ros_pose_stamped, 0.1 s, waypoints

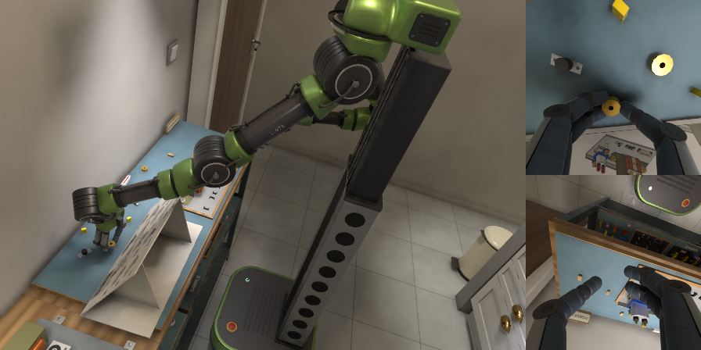R 289 -261 143, 34 -1 -94, -38 91 -14, 29, tips 0 -24 145, 12 22 146, -12 22 147. L 577 367 41, 0 0 -100, -18 -98 0, 13, tips 0 15 144, 12 -15 146, -12 -15 146. Base. Camera 135 1051 1021, 6 -78 -62, -95 -23 21
right_pose: {position: {x: 0.2893, y: -0.2608, z: 0.1427}, orientation: {x: -0.203, y: 0.964, z: -0.038, w: 0.169}}
right_gripper: {position: 0.0286}
right_thumb: {thumb_x: 0.0000, thumb_y: -0.0235, thumb_z: 0.1451}
right_index: {index_x: 0.0115, index_y: 0.0222, index_z: 0.1465}
right_middle: {middle_x: -0.0115, middle_y: 0.0222, middle_z: 0.1465}
left_pose: {position: {x: 0.5769, y: 0.3674, z: 0.0412}, orientation: {x: 0.996, y: -0.090, z: 0.001, w: 0.001}}
left_gripper: {position: 0.0129}
left_thumb: {thumb_x: 0.0000, thumb_y: 0.0151, thumb_z: 0.1441}
left_index: {index_x: 0.0115, index_y: -0.0146, index_z: 0.1460}
left_middle: {middle_x: -0.0115, middle_y: -0.0152, middle_z: 0.1461}
base: {forward: 0.0000, left: 0.0000, turn_left: 0.000}

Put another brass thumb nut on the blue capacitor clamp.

right_pose: {position: {x: 0.2892, y: -0.2611, z: 0.1427}, orientation: {x: -0.203, y: 0.964, z: -0.035, w: 0.167}}
right_gripper: {position: 0.0298}
right_thumb: {thumb_x: 0.0000, thumb_y: -0.0236, thumb_z: 0.1450}
right_index: {index_x: 0.0115, index_y: 0.0228, index_z: 0.1473}
right_middle: {middle_x: -0.0115, middle_y: 0.0228, middle_z: 0.1473}
left_pose: {position: {x: 0.5720, y: 0.3456, z: 0.1212}, orientation: {x: 0.996, y: -0.090, z: 0.000, w: 0.002}}
left_gripper: {position: 0.0000}
left_thumb: {thumb_x: 0.0000, thumb_y: -0.0029, thumb_z: 0.1360}
left_index: {index_x: 0.0115, index_y: 0.0005, index_z: 0.1398}
left_middle: {middle_x: -0.0115, middle_y: 0.0018, middle_z: 0.1391}
base: {forward: 0.0003, left: 0.0000, turn_left: -0.001}
